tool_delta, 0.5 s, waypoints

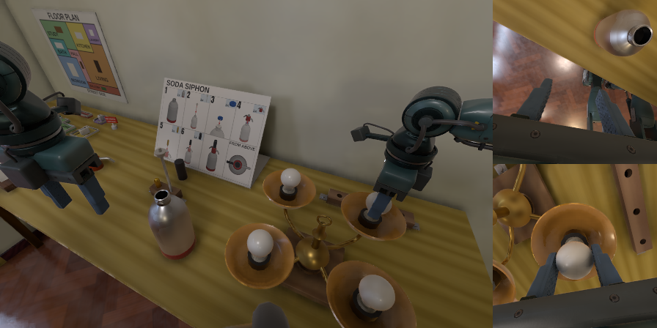R 274 354 301, 1 100 1, 60 -1 80, 45. L -274 280 242, 0 100 0, 98 0 -18, 62. Base. Camera 527, 0 63 77, 100 0 0

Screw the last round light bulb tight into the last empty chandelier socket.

R501501500500501637499 L500500500 B500500500
